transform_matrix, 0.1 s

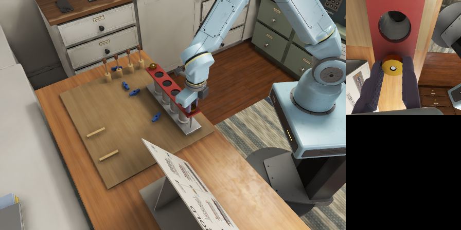R 531 55 1000, 0 0 -100, -71 -71 0, 27. Camera 640 693 1703, -4 -64 -76, -100 8 -2
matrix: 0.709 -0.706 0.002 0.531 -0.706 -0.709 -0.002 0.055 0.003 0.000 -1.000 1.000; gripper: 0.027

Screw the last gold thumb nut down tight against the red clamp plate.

matrix: 0.360 -0.933 0.001 0.528 -0.933 -0.360 -0.003 0.061 0.003 0.000 -1.000 1.000; gripper: 0.018
